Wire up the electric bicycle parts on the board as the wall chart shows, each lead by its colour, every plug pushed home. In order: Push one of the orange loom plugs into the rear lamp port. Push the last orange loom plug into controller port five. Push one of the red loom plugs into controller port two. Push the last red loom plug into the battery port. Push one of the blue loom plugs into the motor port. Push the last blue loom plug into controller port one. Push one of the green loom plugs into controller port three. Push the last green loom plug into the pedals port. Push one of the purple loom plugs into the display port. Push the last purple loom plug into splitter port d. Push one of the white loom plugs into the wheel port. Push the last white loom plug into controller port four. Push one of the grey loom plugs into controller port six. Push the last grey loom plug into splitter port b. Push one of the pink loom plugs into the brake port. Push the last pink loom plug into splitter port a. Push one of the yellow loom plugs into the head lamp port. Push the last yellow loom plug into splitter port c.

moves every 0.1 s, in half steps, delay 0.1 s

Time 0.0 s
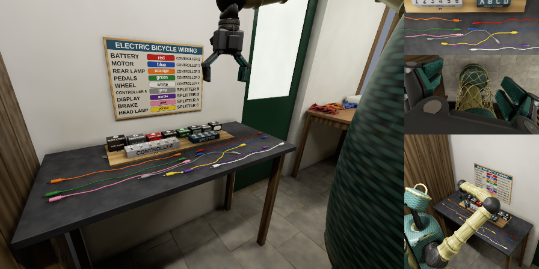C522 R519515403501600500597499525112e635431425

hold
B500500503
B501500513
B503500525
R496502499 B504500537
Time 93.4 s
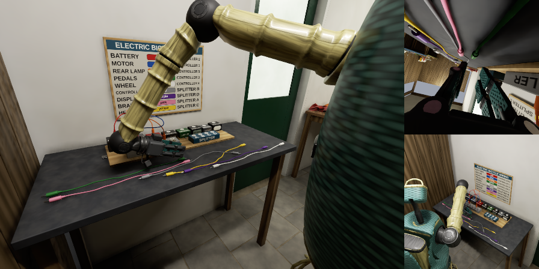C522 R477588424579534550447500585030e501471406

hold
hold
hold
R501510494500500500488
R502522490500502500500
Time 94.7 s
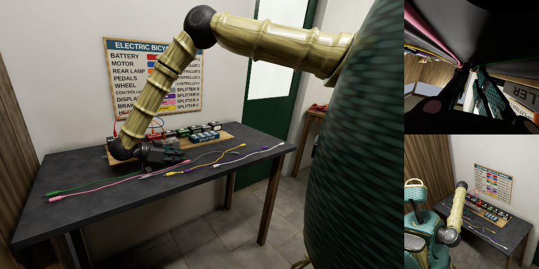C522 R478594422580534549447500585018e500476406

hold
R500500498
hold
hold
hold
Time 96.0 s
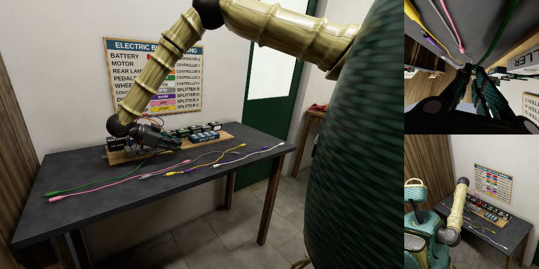C522 R473580422577551538466484593011e507460409

R476480496507522532500
R476484496507524532500
R475486493507524532500
R473490491507524532500
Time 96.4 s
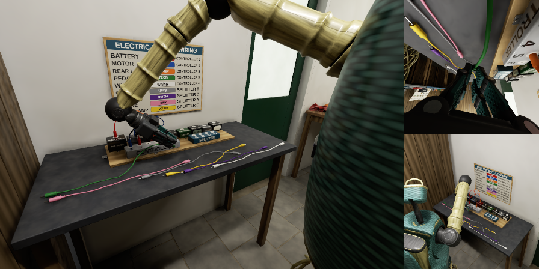C522 R469577421571564529484474595011e511454412

R473492493507522532500
R475494493507522532500
R477496494507524532500
R477494494507524532500e524472512
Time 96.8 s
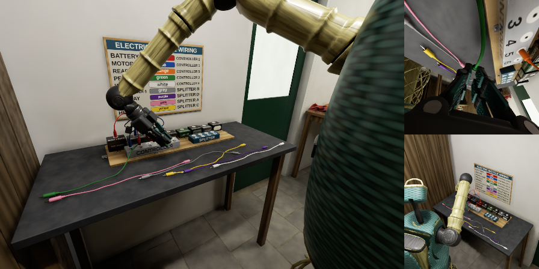C522 R463576420558578523507468594011e516448413

R476496496507522530500e524474512
R476496498507522532500
R476498500507524532500
R477498502507524532500
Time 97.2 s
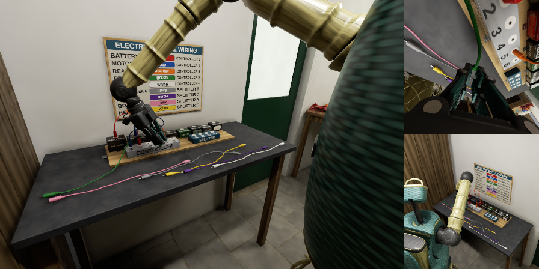C522 R458575419541590518533467588011e521440415

R477498504507522532500
R479500506507522532500
R479498513507522532500
R483500515507522532500
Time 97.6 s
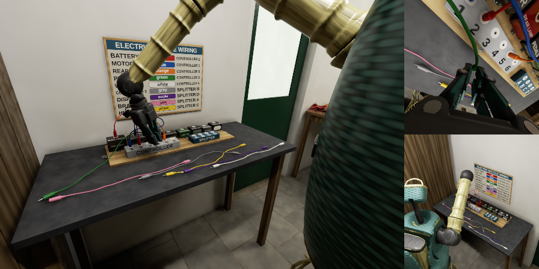C522 R453575420524595518552472581011e524436414

R486500520507524532500e519474495
R488502522507524532500
R492502523507522530500
R492502523507522530500
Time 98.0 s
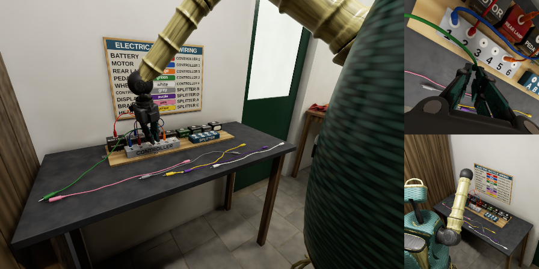C522 R450576425505598520570482569011e528430412

R492504523507522532500
R490504525507522530500
R484504534506518523500
R477502541505512517500
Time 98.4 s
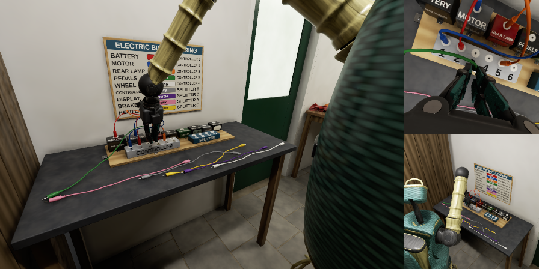C522 R448577431488596525583496556011e527425404

R479502537502506511500
R487502528
R494500513502500500500
R497498504
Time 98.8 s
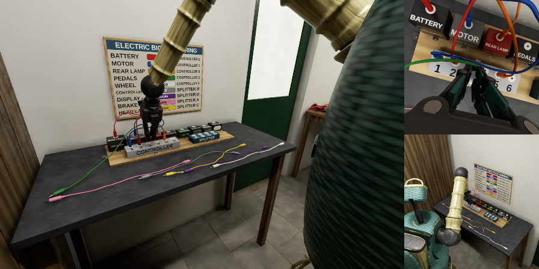C522 R444577438483595527585501552011e525426403

hold
hold
hold
hold
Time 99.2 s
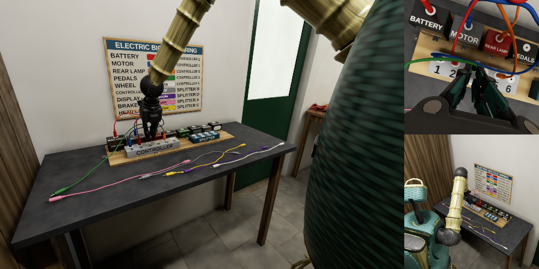C522 R444577438483594528585500552011e524427402

hold
R498500498
R498504498502500502500
R497508495505500505500e485500473
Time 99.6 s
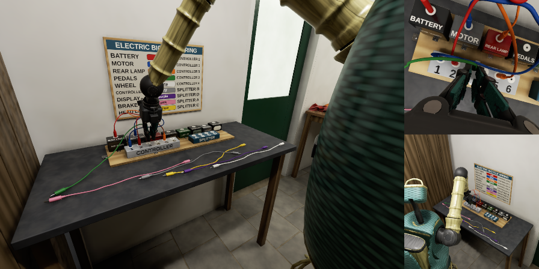C522 R444577438483594528585500552011e524427402

R495508493507500505500e479502460
R497508495506502503500e476502455
R498510498504502503500e481506470
R500512500e488506486
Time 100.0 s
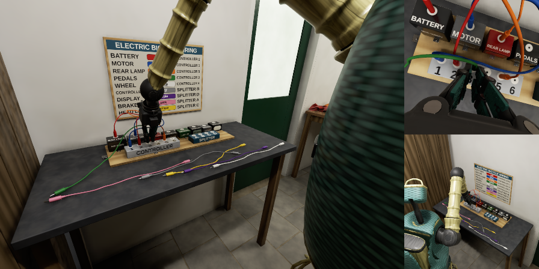C522 R443579437480593532585500552011e520427395

R500512500
R500510498
R500512498
R500514500498498498500
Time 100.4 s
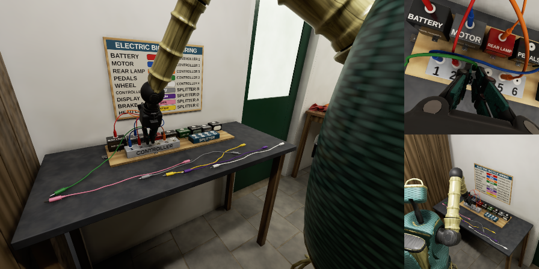C522 R443581437479592533586501552011e518428393

R500516500495498495500
R500514500491500496500
R500516500492500497500
R500520498
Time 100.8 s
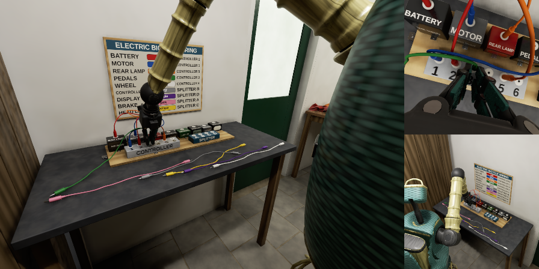C522 R443583437481593530585501552011e519430398

R500524498
R500524498
R500500500498500500500
hold
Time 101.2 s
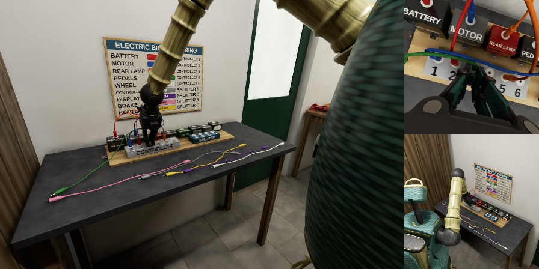C522 R443584437481593531585500552011e518431396

hold
hold
hold
hold
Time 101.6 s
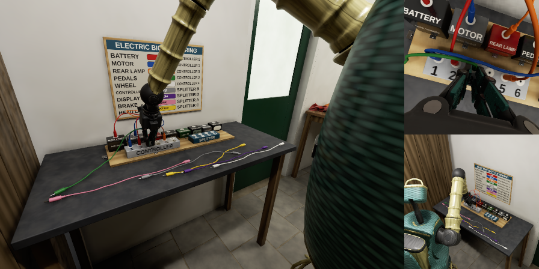C522 R443583437481594530585501552011e519431398

R500498498498500500500
R500496498
hold
hold
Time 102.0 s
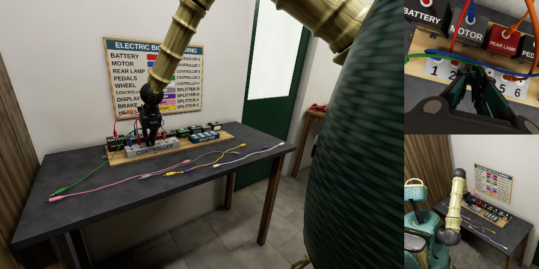C522 R443583437482594529585501552011e519430399

R500496498500500500510
hold
hold
hold
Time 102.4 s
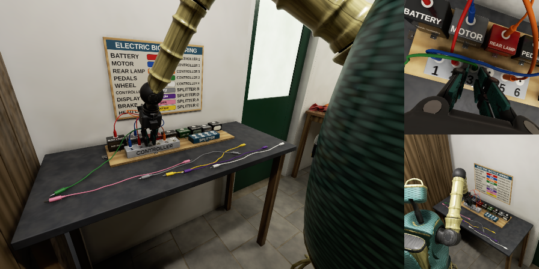C522 R443583437482594529585501552021e520430399

R501492496
R503478492
R509452485498500500500
R514426478494502499500
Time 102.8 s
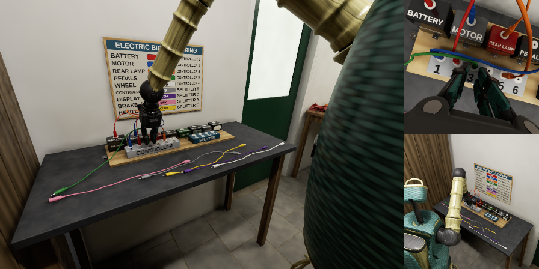C522 R444580436482594529585501552021e521429399

R517412475486508500500e580450553
R520410469474514499500e596462586
R523422461466516498500e597476594
R527444450464516498500e585488584
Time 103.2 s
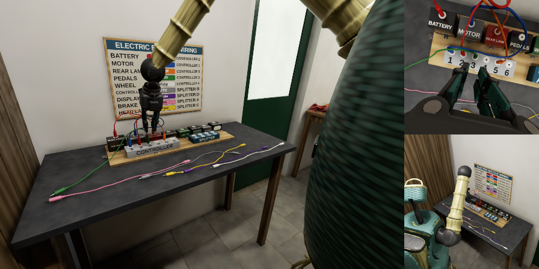C522 R449560428484598514590508543022e541417412

R519468436464516500500e560506574
R500490429464518500500e533524565
R478506431464518498500e507546562
R456514439464518498500
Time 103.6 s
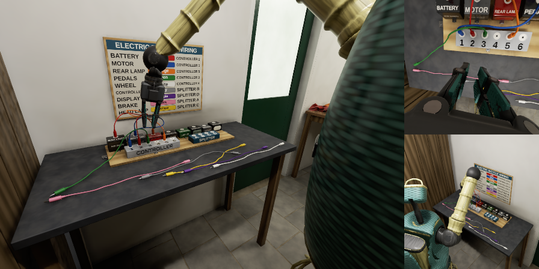C522 R450556415485599494594516530021e549418422

R445514445464518500508
R438514448464516500500
R438516450464516500500
R437518452464518500500e475584548
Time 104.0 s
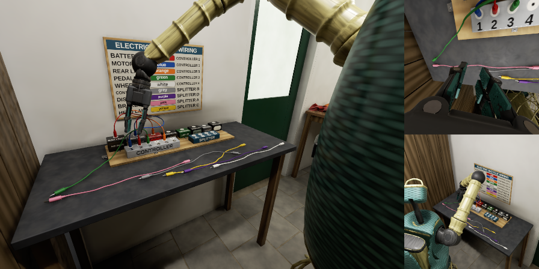C522 R438559404484594471597521514030e545432432

R437518452465518502500e476586544
R437516452465518502500e475586538
R437518452463518502500
R437520454464518500500
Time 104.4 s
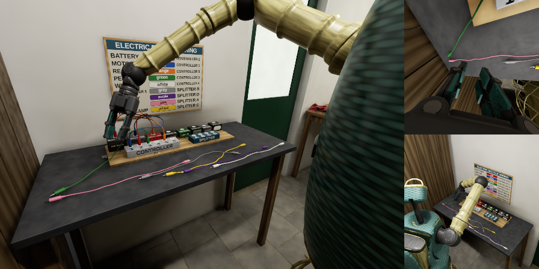C522 R425563393479585451598522495029e539448440

R437520454464520500500
R439520455465520502500
R439520455465518502500
R439522455463518502500e475606516
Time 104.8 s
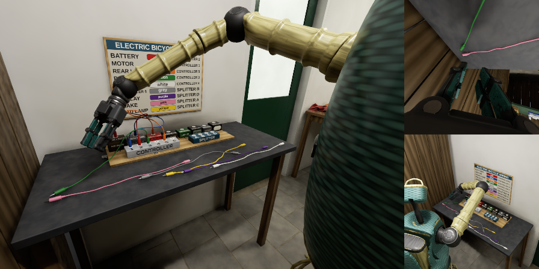C522 R412567383472570435596518477029e532466445

R439526455464520500500e479612515
R443532457465520500500e480612509
R446540460465520502500e479616502
R450552463463518502500
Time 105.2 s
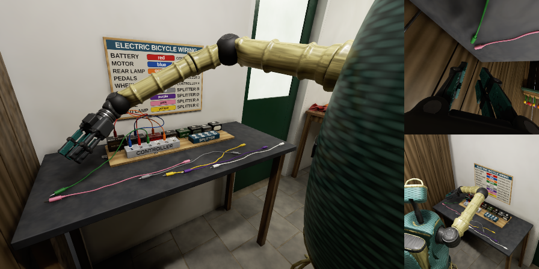C522 R399572373463552423592509462029e527488446

R460560473467516500500
R476566486475514502500
R489556494486510501500
R496544497492506501500
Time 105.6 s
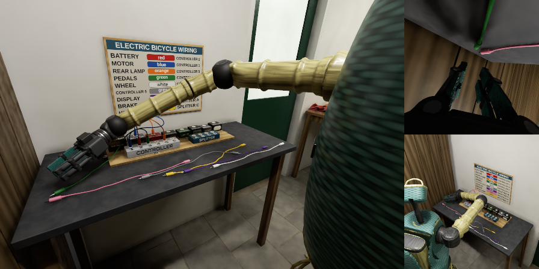C522 R392584368455536418588500452029e524511445

R498526500
hold
R502502500
hold
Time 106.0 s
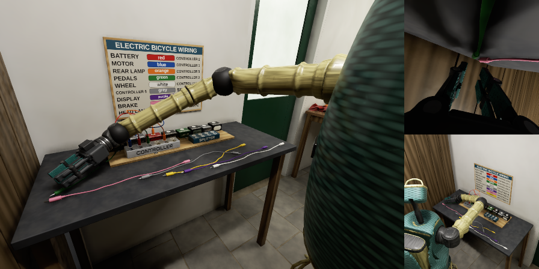C522 R392589368453534418587499450029e524518445

hold
hold
R496512501502502500489
R496524501
R496528501500502500500
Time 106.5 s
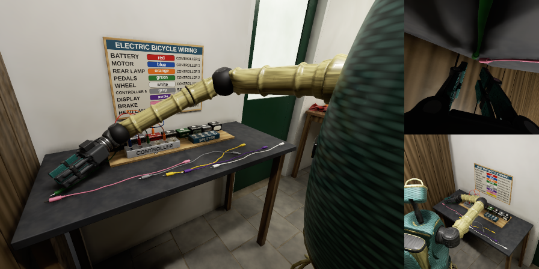C522 R391590368453534419586500450026e524518445

R498524502
R500516500
R500512498
hold
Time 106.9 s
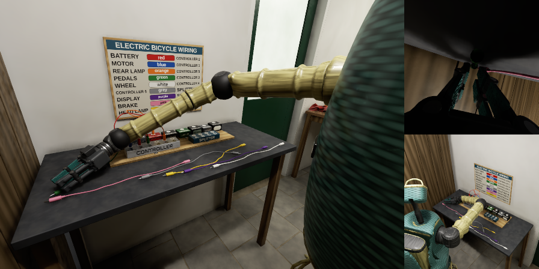C522 R391595369452534419586500449018e523522444

hold
R500502498500500500481
hold
hold
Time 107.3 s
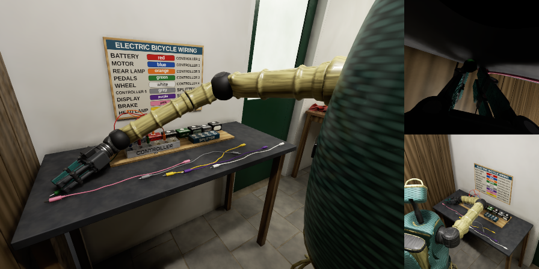C522 R391596368452534419586500449018e523523443

hold
hold
hold
R500484500502500500500
R502464502504500501500
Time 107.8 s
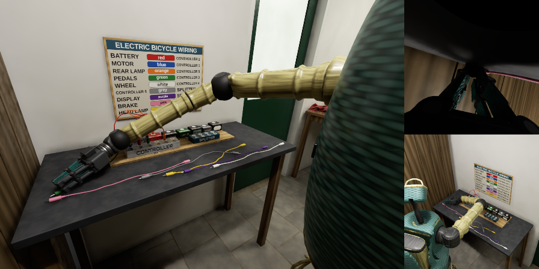C522 R391596368452534419586500449011e523523443

R514440511510496502500e511438518
R531428522518490501500e518408524
R552436538527484499500e522388524
R567452546531482497500
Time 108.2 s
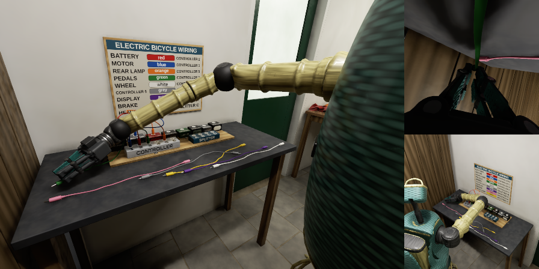C522 R394585371454539421587504451011e526511447

R576470554533482498500
R577482556535480500500
R578490554535480498500
R578490554535480498500e534406504
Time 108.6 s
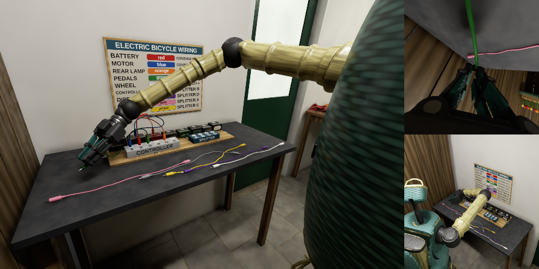C522 R409578382463557427593514465011e533488452

R580492553535480498500e535408500
R582492555537480498500e534408494
R580494553535480498500
R578494551535482498500
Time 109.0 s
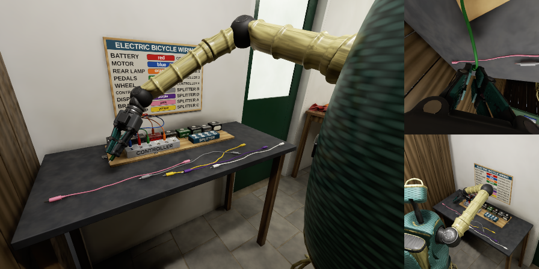C522 R426576394472574439596521482011e541468453

R580496551535482498500
R580494551537482498500
R580496551537482498500e524414468
R580496551535480496500
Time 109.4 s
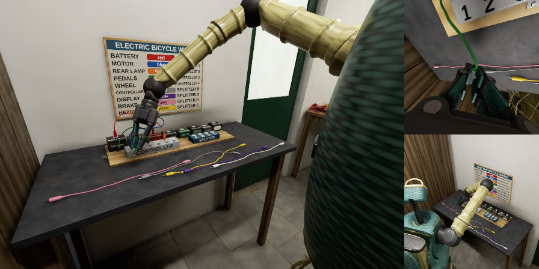C522 R443575405479587456597524500011e549450449

R580498551535480496500
R582500551537482498500
R583500549537482498500
R583500549535482498500e507426436
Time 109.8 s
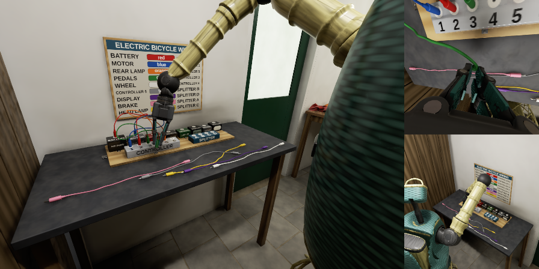C522 R461575416484596477596521519011e554433440

R578502554535482498500e500432431
R572504562535482498500e486438420
R556504571537482498500e469448413
R537504580537482498500e451464410
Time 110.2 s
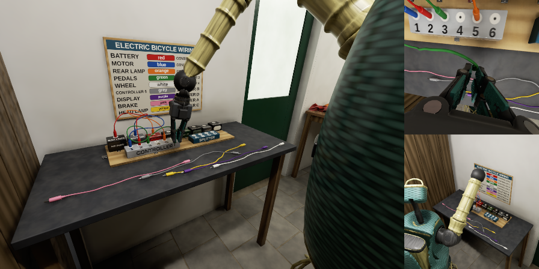C522 R478575428485599499592514536011e554419427

R505506588535484498500
R473508593533484500500
R453508595524488500500
R445506594514494500500
